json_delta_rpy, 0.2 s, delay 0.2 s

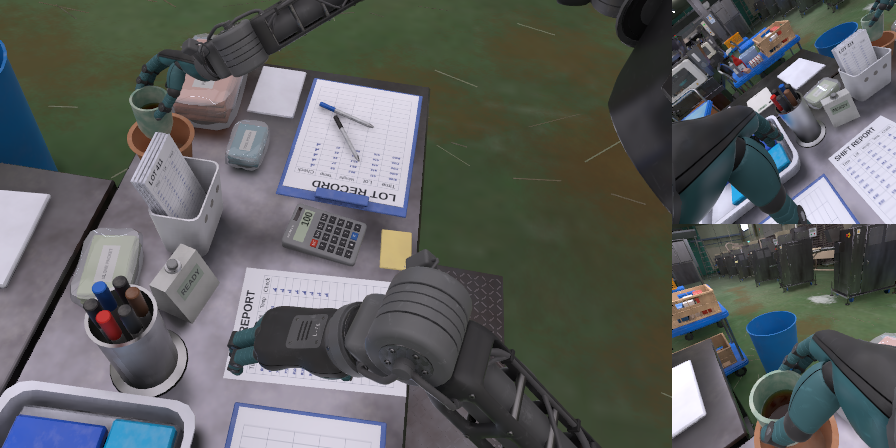R 757 -444 166, 64 24 -73, 35 -94 0, 63, tips 15 7 125, 24 85 125, 6 84 125, -10 42 56. L 578 143 267, 1 -4 -100, -91 42 -3, 96, tips 15 12 123, 21 -106 124, 4 -106 125, -13 -107 122. Base. Camera 613 372 846, -16 -57 -81, -98 20 6

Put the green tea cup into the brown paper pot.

{"right": {"position": {"x": -0.9, "y": 0.0, "z": -23.8}, "grip": 0.50}}
